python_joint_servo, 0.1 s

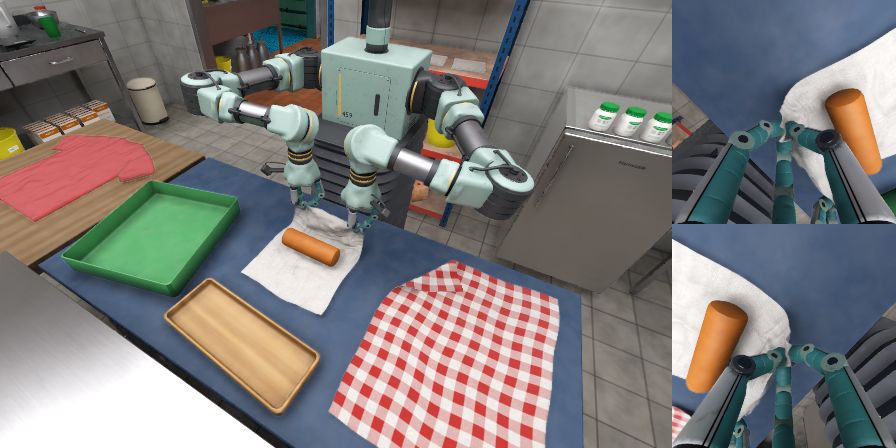R joints 94 18 -93 117 -121 105 66, 389 -23 77, 0 0 -100, -100 0 0, 3, tips 0 -3 146, 9 8 146, -12 6 141. L joints 83 38 -79 126 -133 122 45, 391 147 79, 0 0 -100, 100 -1 0, 2, tips 0 8 148, 7 -5 148, -9 -5 148. Torso joints 304. Base. Camera 927 373 647, -63 -34 -70, -49 87 1
right.servo_j([1.641, 0.318, -1.630, 2.042, -2.107, 1.825, 1.149])
right.gripper.move(0.003)
right.move_thumb(0.000, -0.003, 0.146)
right.move_index(0.009, 0.008, 0.146)
right.move_middle(-0.012, 0.006, 0.141)
left.servo_j([1.443, 0.669, -1.378, 2.201, -2.320, 2.127, 0.777])
left.gripper.move(0.002)
left.move_thumb(0.000, 0.008, 0.148)
left.move_index(0.007, -0.005, 0.148)
left.move_middle(-0.009, -0.005, 0.148)
torso.move(0.304)
base.move(0.000, 0.000, 0.000)

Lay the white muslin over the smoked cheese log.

right.servo_j([1.685, 0.313, -1.638, 1.886, -2.056, 1.824, 0.987])
right.gripper.move(0.002)
right.move_thumb(0.000, 0.009, 0.139)
right.move_index(-0.008, -0.005, 0.135)
right.move_middle(-0.008, 0.005, 0.139)
left.servo_j([1.500, 0.646, -1.390, 2.046, -2.291, 2.125, 0.660])
left.gripper.move(0.009)
left.move_thumb(0.000, -0.008, 0.139)
left.move_index(-0.014, 0.008, 0.134)
left.move_middle(0.011, 0.006, 0.134)
